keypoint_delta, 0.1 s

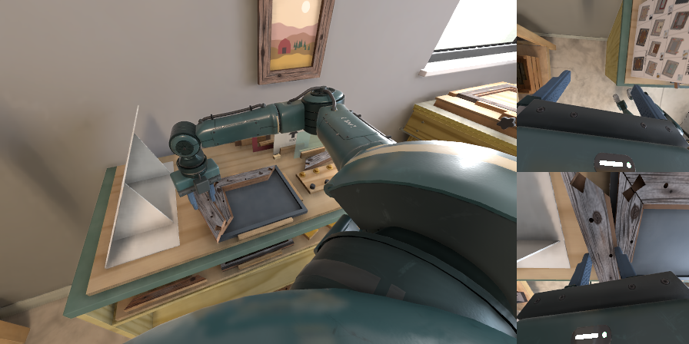R -158 438 362, 0 100 1, 82 0 57, 42. L -580 106 138, -7 94 33, 98 1 19, 110. Base. Head -45 42. Camera 522, 0 67 74, 100 0 0

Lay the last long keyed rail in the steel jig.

R532498498520500496485499505 L500500500 B500500500 E501500
